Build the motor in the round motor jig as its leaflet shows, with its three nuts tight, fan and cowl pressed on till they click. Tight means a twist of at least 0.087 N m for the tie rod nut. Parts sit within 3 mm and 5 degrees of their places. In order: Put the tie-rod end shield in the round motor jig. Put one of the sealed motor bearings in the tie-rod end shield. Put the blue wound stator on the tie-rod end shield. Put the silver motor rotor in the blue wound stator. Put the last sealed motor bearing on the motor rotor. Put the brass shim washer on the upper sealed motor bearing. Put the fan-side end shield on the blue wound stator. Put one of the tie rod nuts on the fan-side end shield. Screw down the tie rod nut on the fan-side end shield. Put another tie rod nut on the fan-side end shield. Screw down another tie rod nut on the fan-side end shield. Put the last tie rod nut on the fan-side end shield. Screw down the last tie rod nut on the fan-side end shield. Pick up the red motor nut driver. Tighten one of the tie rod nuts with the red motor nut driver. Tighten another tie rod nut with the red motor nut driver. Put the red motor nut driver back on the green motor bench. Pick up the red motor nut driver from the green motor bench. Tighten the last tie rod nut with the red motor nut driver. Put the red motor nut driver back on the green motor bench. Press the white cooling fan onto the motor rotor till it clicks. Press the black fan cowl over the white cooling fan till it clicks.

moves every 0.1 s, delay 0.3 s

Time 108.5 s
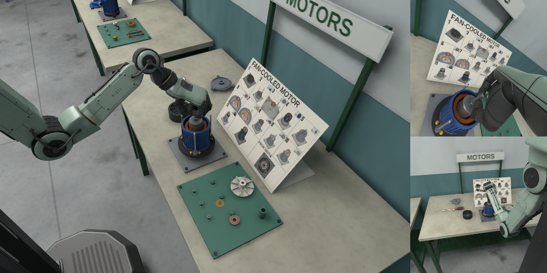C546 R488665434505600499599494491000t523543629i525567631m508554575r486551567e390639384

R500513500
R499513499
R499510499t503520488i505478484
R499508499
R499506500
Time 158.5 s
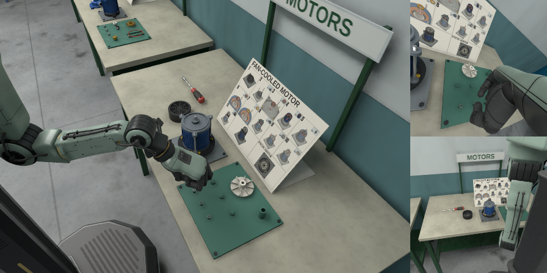C546 R487687380500600500599500485006t522537628i524572630m508552590r487548580e371643382

R501531506m500500501
R500522504
R500515502
R499512501
R500507500
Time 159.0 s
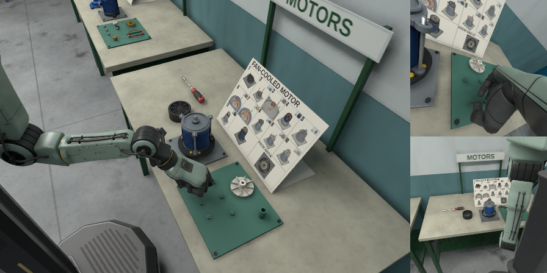C546 R487702383500600500599500485004t522539629i524573630m508552590r487548580e371643382

R500503500
hold
hold
Rt500503500i500498500
Rt500506500i500495500
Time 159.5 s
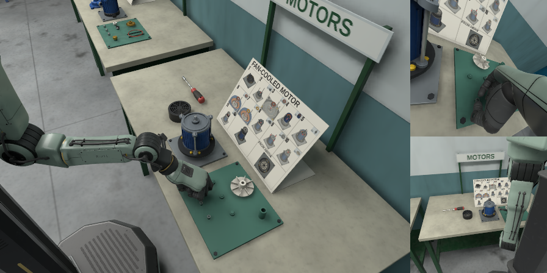C546 R487706384500600500599500485004t522539629i524573630m508552590r487548580e371643382

hold
Ri500495500
Rt500503500i500495500
Rt500498500i500495500
Rt500500499i500499499
Rt501504497i501497497m500500498r500500498
Rt501508496i501496496m500499496r500500496
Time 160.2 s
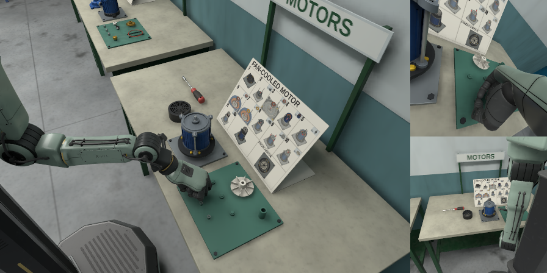C546 R487706384500600500599500485000t522544629i524567631m508552590r487548580e371643382

Ri501494496
Ri501493497m500500496r500500496
Rm500500496r500500497
R500498500m500500496r500500497
R500494500m500500496r500501497
